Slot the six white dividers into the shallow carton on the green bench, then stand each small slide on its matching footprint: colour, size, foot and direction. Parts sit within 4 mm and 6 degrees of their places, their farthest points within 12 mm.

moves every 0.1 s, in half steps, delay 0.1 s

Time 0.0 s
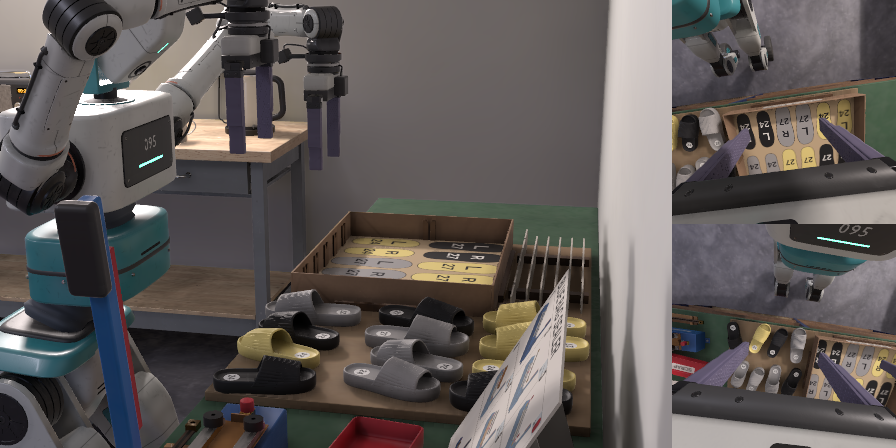C515 R467575652500600500525500597128e415522599 L496599735500600500525500597128e452537796

hold
B500500502
B500500508
B500500517
B500500526
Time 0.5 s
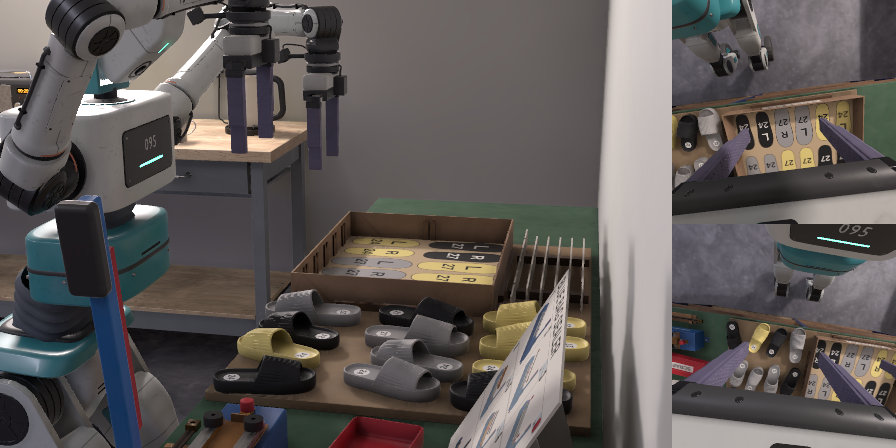C515 R468575653500600500523500597128e416522599 L496599737500600500523500597128e451537797

L499500503 B500500534
R501500502 B500500542
B500500549
B500500556
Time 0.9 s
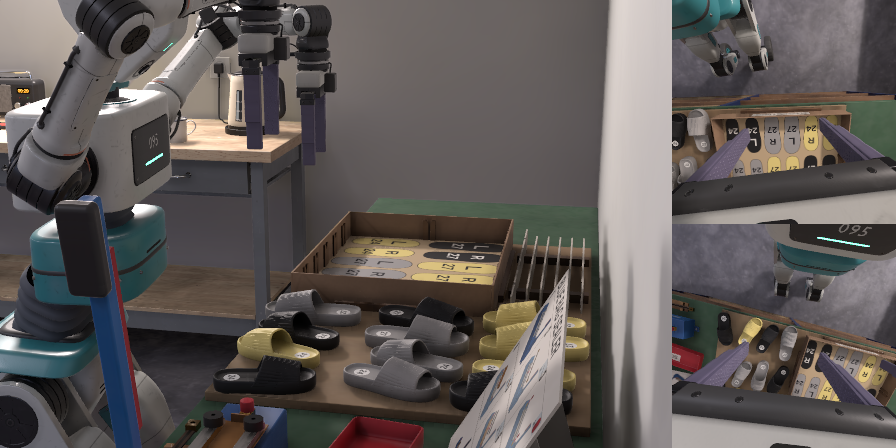C515 R472575663500600500512500599128e425522603 L490599750500600500512500599128e441537803

B500500562
B500500567
B500500571
L498500501 B500500575
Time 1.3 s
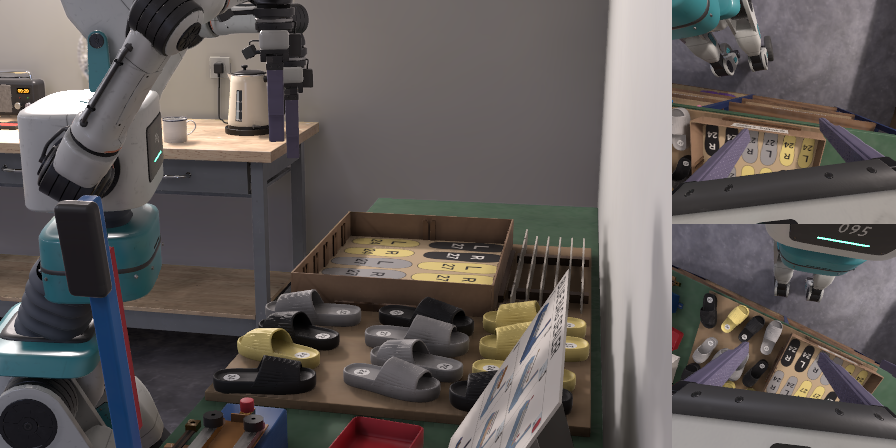C515 R476575680500600500493500600128e441522612 L477599769500600500493500600128e420537812

B500500579
R499500503 B500500581
B500500582
B500500582
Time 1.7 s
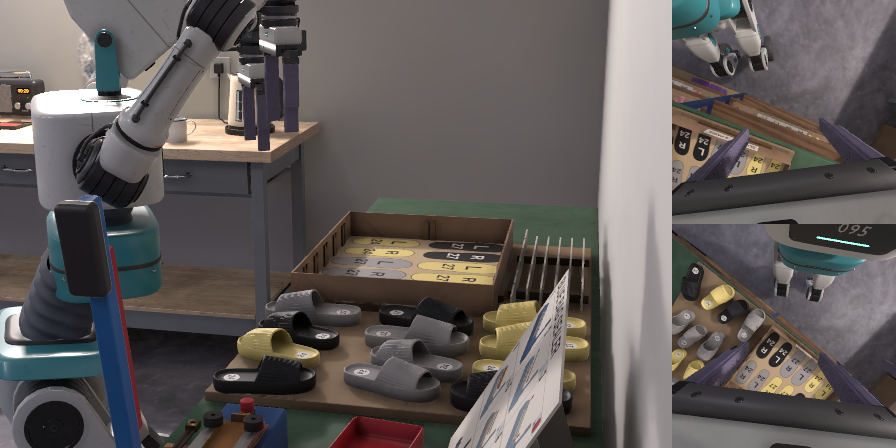C515 R477575703500600500469500595128e459522628 L457599789500600500469500595128e391537817

B500500582
B500500580
B500500578
B500500574
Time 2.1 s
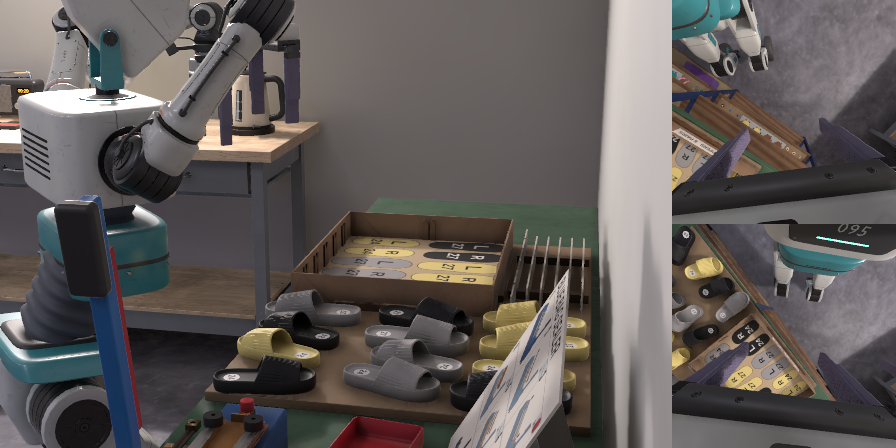C515 R472575726500600500447500585128e473522649 L431599804500600500447500585128e360537815

B500500570
B500500565
R501500497 B500500560
B500500554
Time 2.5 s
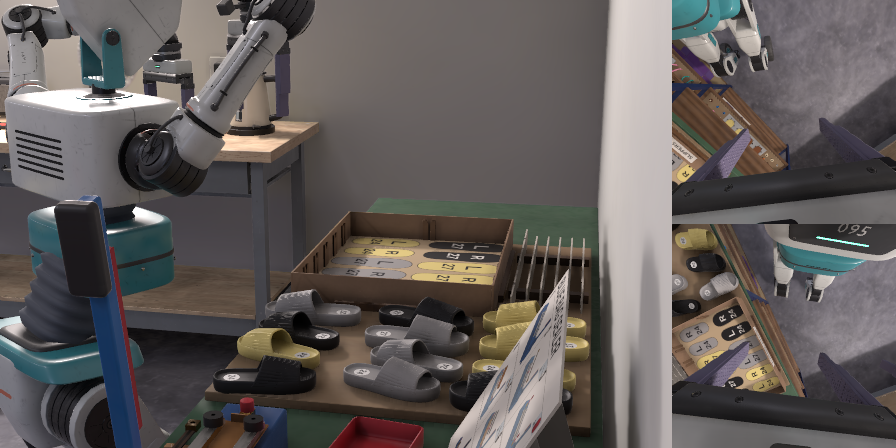C515 R463575743500600500431500572128e481522669 L407599811500600500430500572128e335537807

B500500547
L503500501 B500500539
B500500531
B500500523
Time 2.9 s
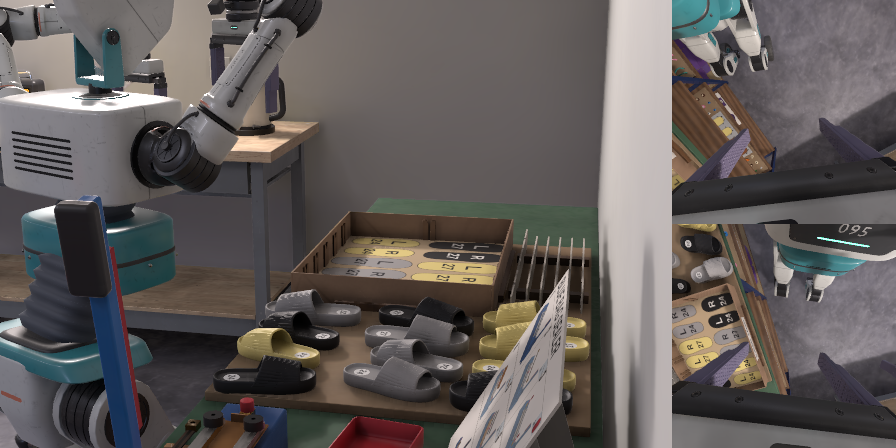C515 R456575753500600500421500562128e483522683 L391599813500600500421500562128e319537798

B500500515
R502500499 L502500499
B507500501
B520500499
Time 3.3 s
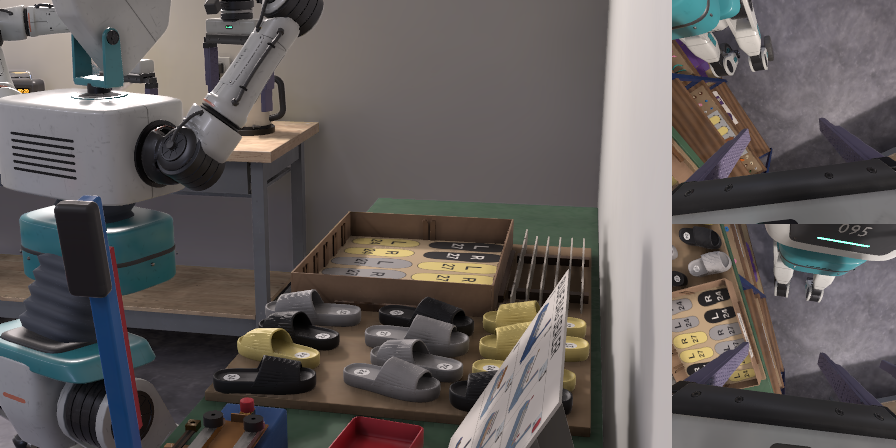C515 R454575756500600500419500559128e484522688 L387599814500600500419500559128e314537795

B535500500
B547500500
B555500501
B558500501
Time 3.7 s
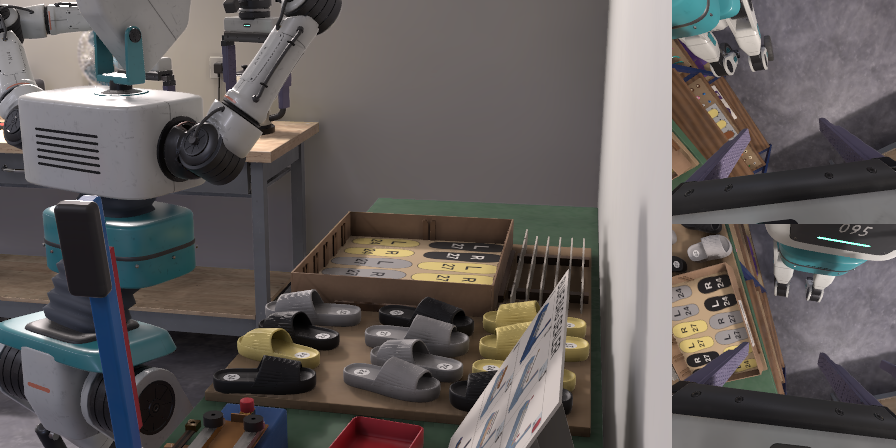C515 R464575769500600500419500559128e492522699 L397599827500600500419500559128e322537806

B556500500
B548500500
B537500500
B523500500
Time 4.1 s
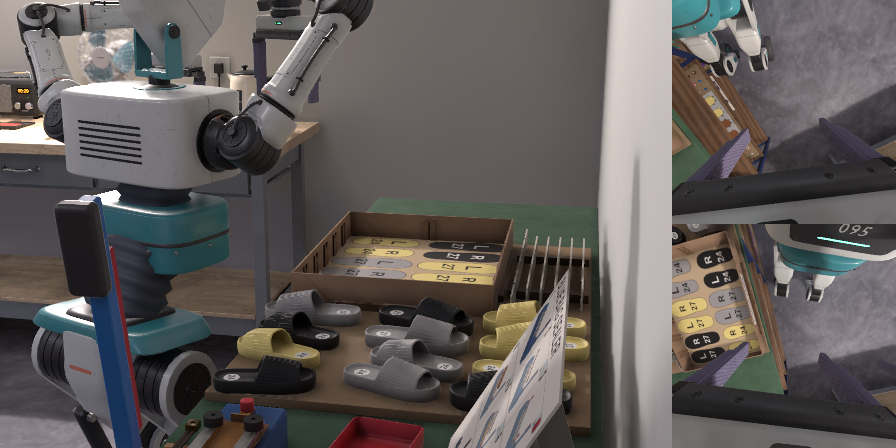C515 R478575788500600500419500559128e506522718 L411599846500600500419500559128e336537825

B509500498
B500500488
B498500472
B499500461
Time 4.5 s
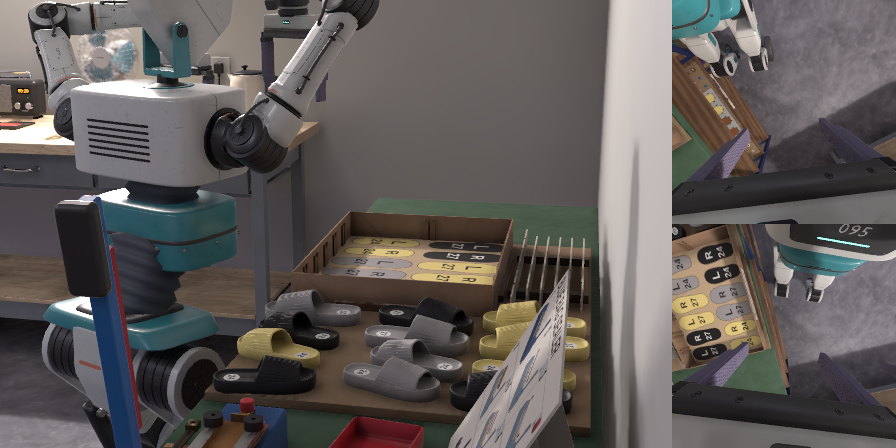C515 R481575789500600500421500561128e509522722 L415599848500600500421500561128e341537831

R504502500 B500500464
R502500499 B501500479
hold
R498500504
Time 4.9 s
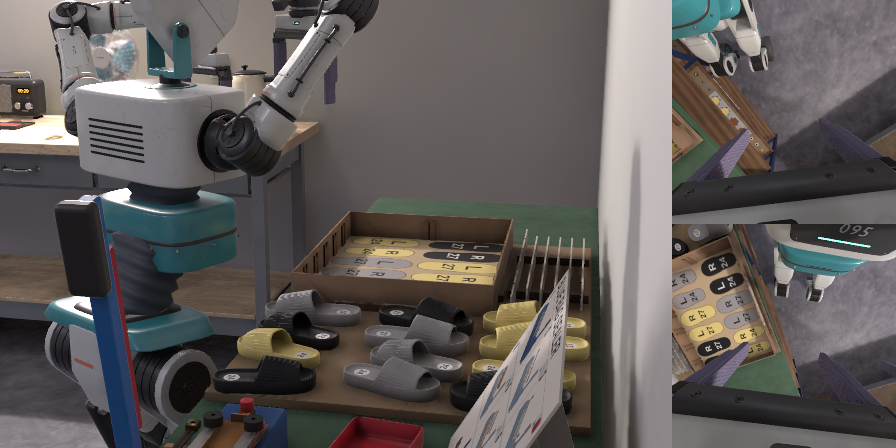C515 R486575782500600500426500568128e508522712 L426599847500600500426500567128e351537837

R499500503
hold
hold
hold
R524512486500518500460
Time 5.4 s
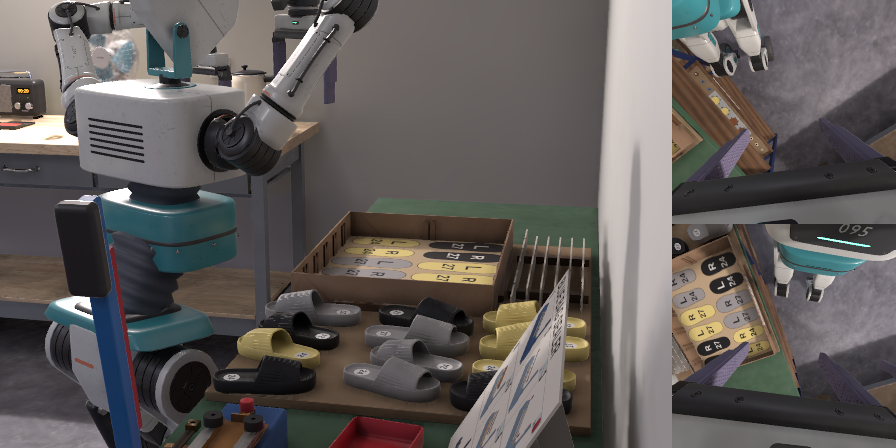C515 R486575783500600500426500567128e508522712 L426599848500600500426500567128e351537837

R554526469500538500460
R578538452500556500460e531514438
R592546444500566500500e529518427
R597548441500570500500e536530428
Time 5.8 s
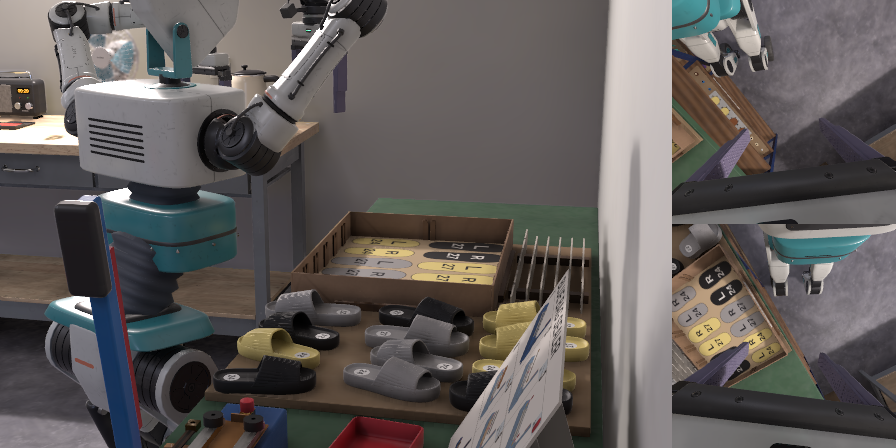C515 R496580777500600500446500584128e513524704 L426599848500600500426500567128e351537837

R599548440500572500500e542546434
R599550440499572498460e548558439
R599550440497570499460e541558443
R597548441497570499460e535560445
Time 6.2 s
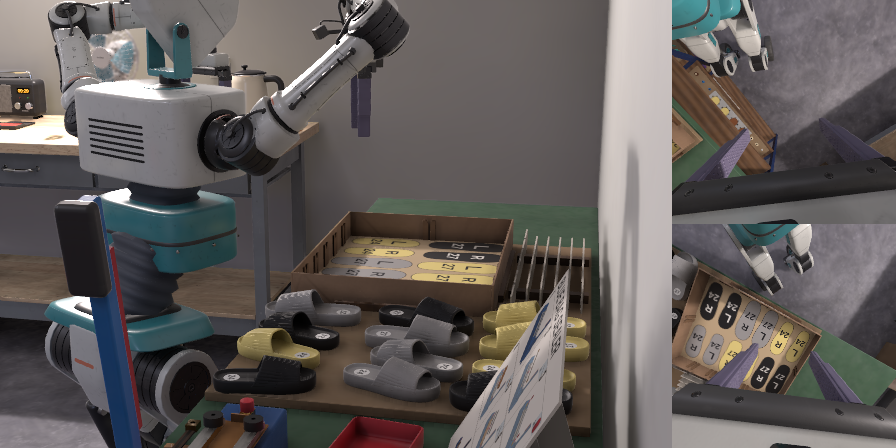C515 R517591764500600501497499600088e522533689 L426599848500600500426500567128e351537837

R597548441499572498460e527560447
R598550442499572498460
R597552441499570498500e518558455
R596556442499568498500
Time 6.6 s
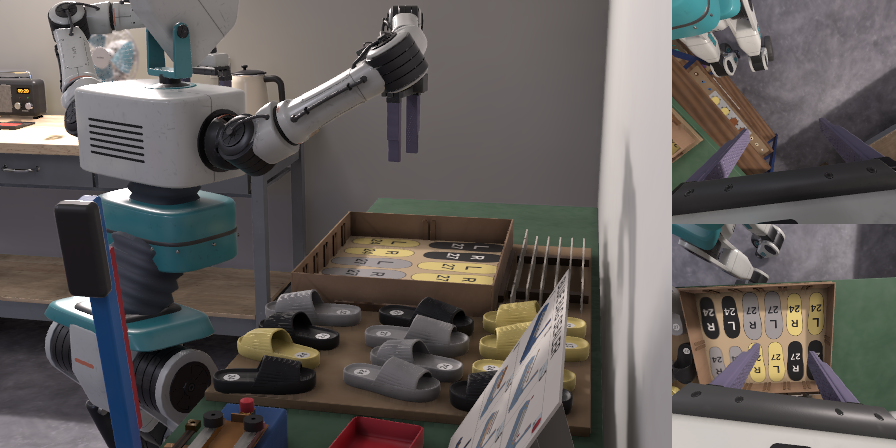C515 R539601751499600500549500587088e528546677 L426599848500600500426500567128e351537837

R597556443499568498500
R597556443499570498460e510552473
R597556443499570498464
R596556442499570498500e507544484
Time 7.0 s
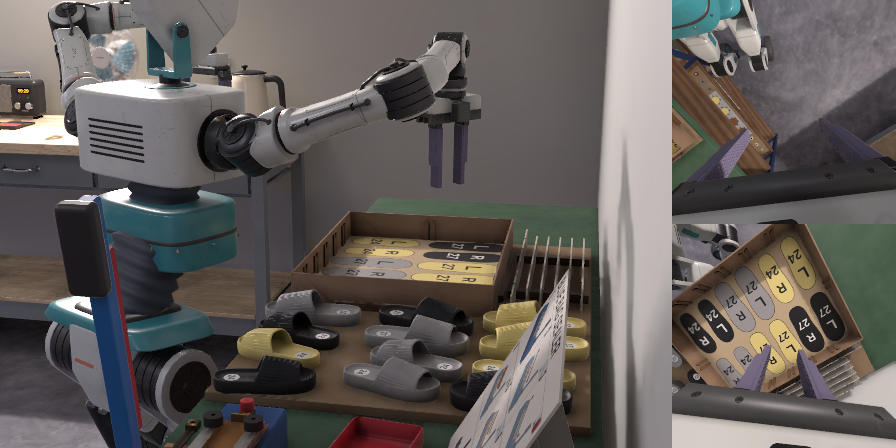C515 R560614738499600500586500551048e531558670 L425599848500600500426500567128e351537837

R594556443499568498500
R593560445501566497500
R589564450501562497500e510530506
R567560461499548498500e511526510
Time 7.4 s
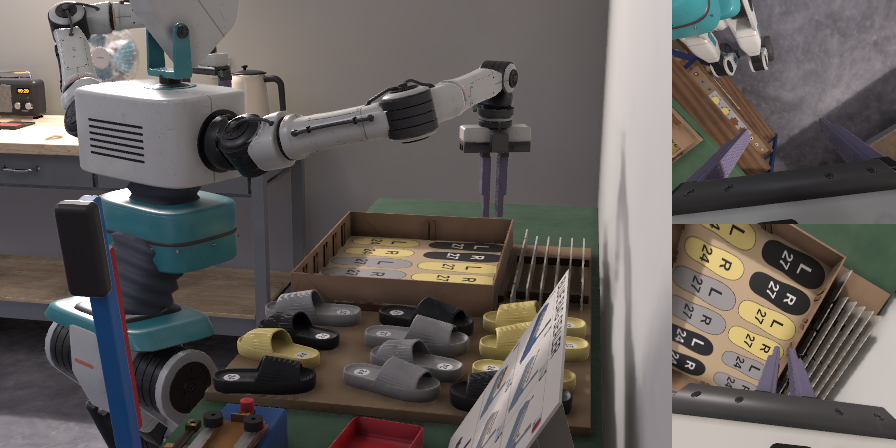C515 R580627725499600500600501501016e532566668 L426599848500600500426500567128e351537837

R546550475499532498500
R523528491501516497500
hold
R501500502
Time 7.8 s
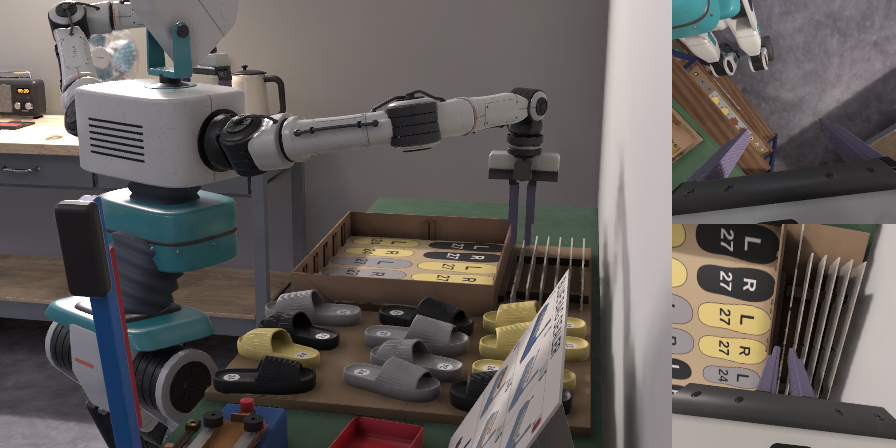C515 R591637718499600500597501475016e534570670 L426599848500600500426500567128e351537837

R501498502
R501504502
R499532503
R499560503
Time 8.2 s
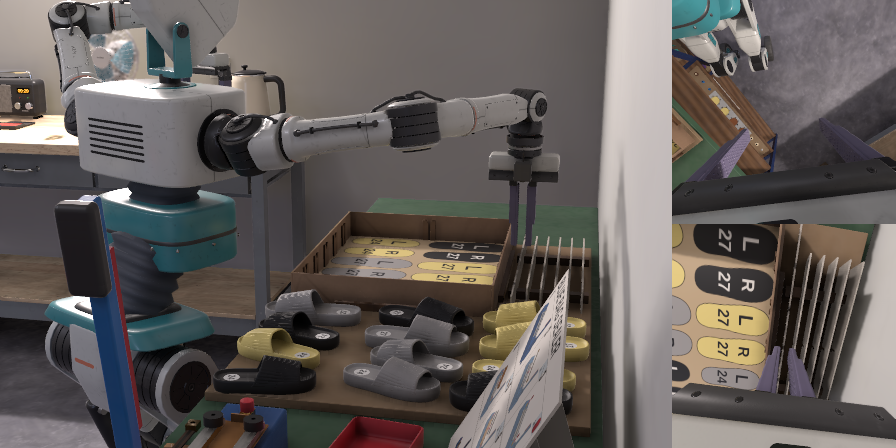C515 R591637719500600500597500475016e534570669 L426599848500600500426500567128e351537837

R501562502
R500546500500500500485
R498524501
hold
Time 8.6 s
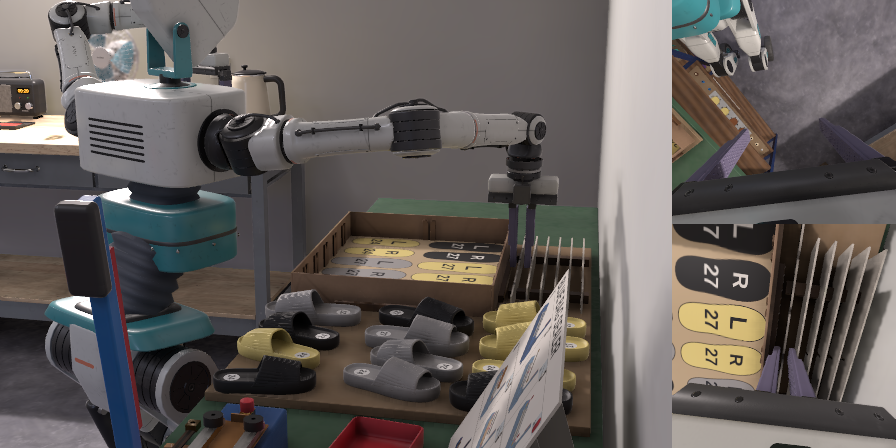C515 R591649719500600500597500475016e535573670 L426599848500600500426500567128e351537837

R500502500
hold
hold
R502474499
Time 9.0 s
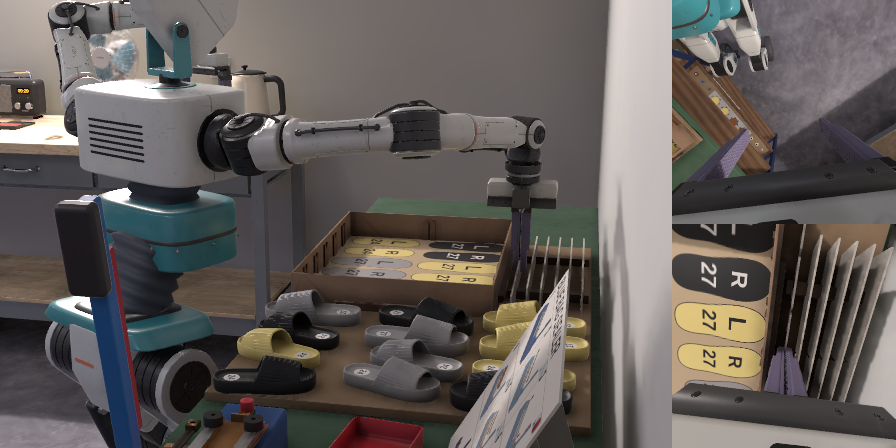C515 R591650719500600500597500475002e535573670 L425599848500600500426500567128e351537837

R502446499
R500420500
R494410501
R467424510
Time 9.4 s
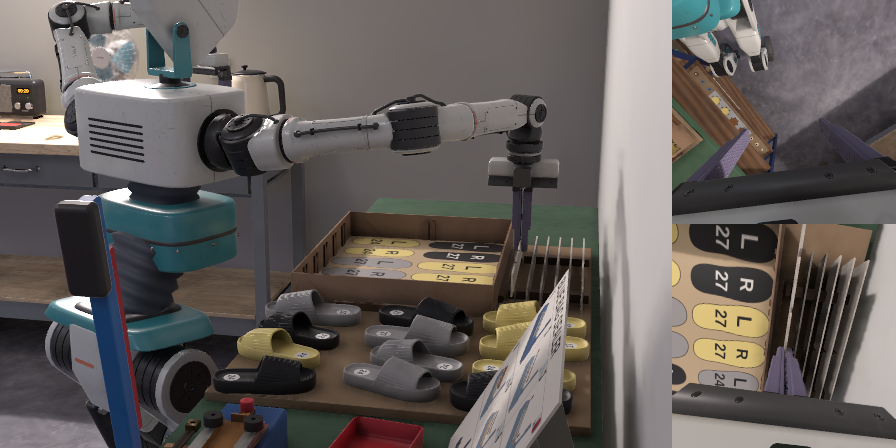C515 R591637719500600500597500475002e534571669 L426599848500600500426500567128e351537837

R434450518
R406474522
R391488524498500501500
R383496527497500502500
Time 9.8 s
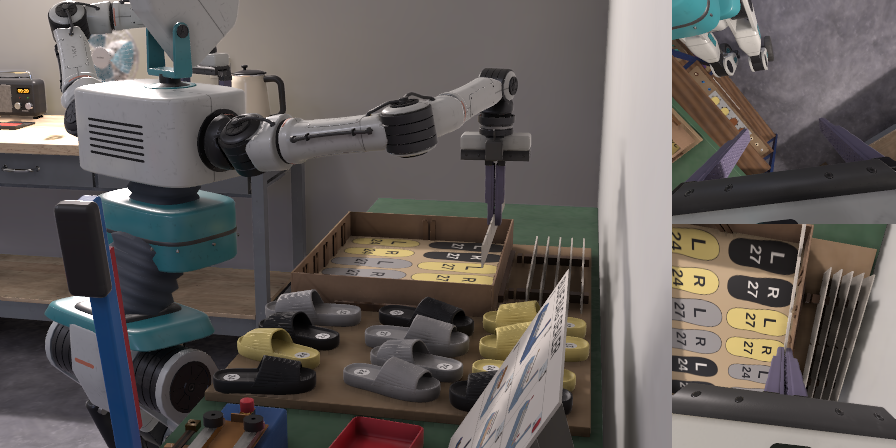C515 R575628723501600499597499475002e532571664 L426599848500600500426500567128e351537837

R383500529
R383506529
R386512527499500505500
R408522521
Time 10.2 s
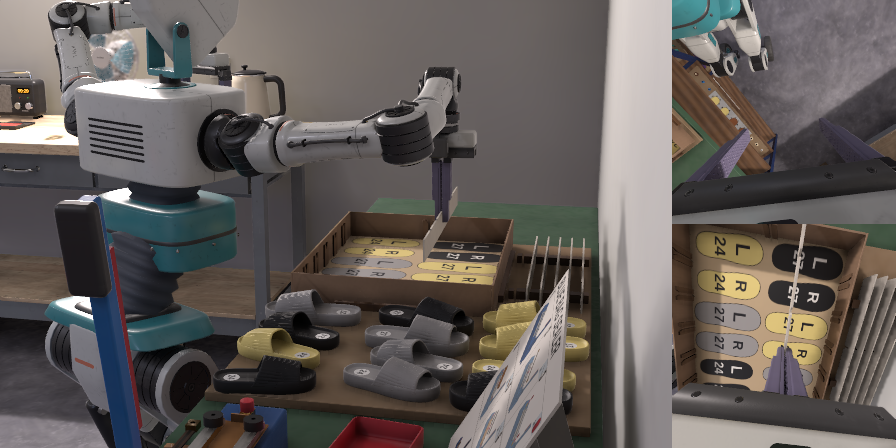C515 R550628729501600498597498475002e529573659 L426599848500600500426500567128e351537837

R437530516e500492504
R468522509e500494504
R489506504
R497502499
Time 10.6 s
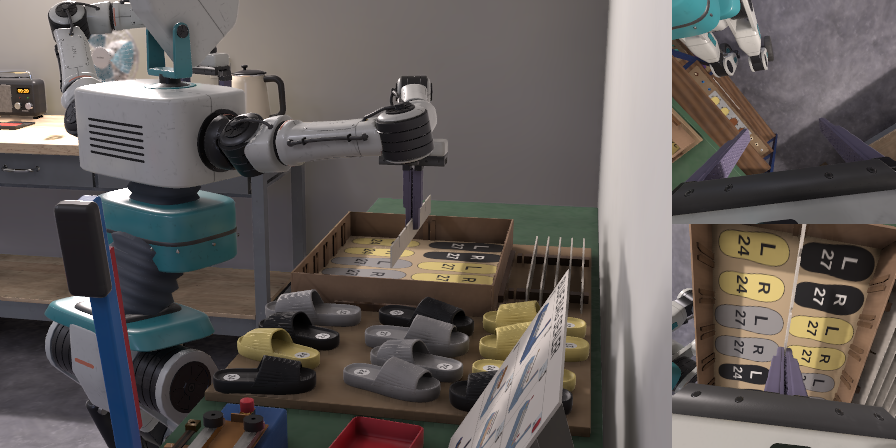C515 R539632732500600497597500475002e530572660 L425599848500600500426500567128e351537837

hold
R500502500
R500510500499500498500
R500518500
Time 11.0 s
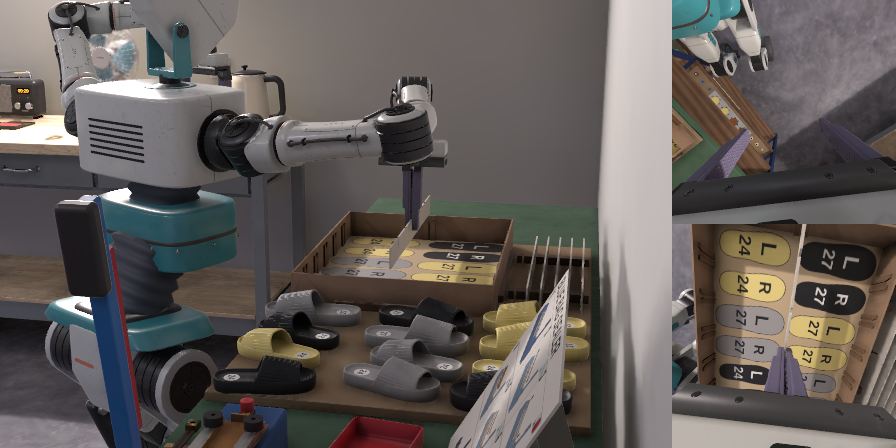C515 R539633732499600497597500475002e529573659 L426599848500600500426500567128e351537837

R502516503
R502510508
R502506508
R501508502502500499500
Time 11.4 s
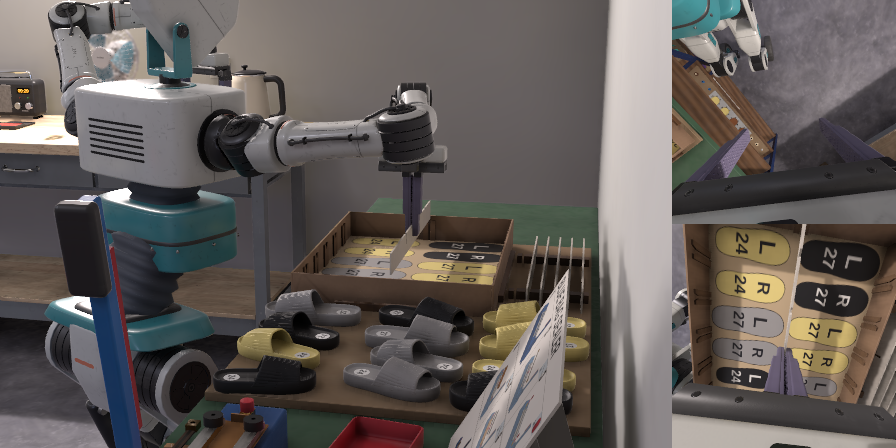C515 R539636733500600497597499475002e530573660 L426599848500600500426500567128e351537837

R500512500504500500500
R500516500504500500500
R499526498
R499536498
